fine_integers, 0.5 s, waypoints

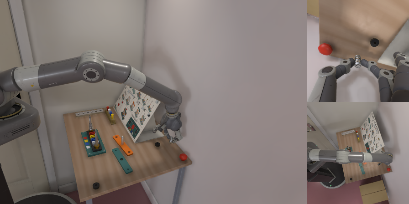R 619 -528 855, 21 0 -98, 23 97 5, 15, tips 0 -20 175, 30 107 170, 0 18 177, -30 107 170. Base. Camera -228 -884 1543, 77 45 -46, 54 -84 9
61854,-52754,85460,3423,29065,310,1500,0,-2028,17515,3034,10661,17020,0,1802,17724,-3034,10673,16991,0,0,0

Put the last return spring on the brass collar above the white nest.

51640,-51283,90169,424,29184,549,1,0,-1241,17209,3034,9582,17538,0,451,17230,-3034,9510,17593,2,0,2
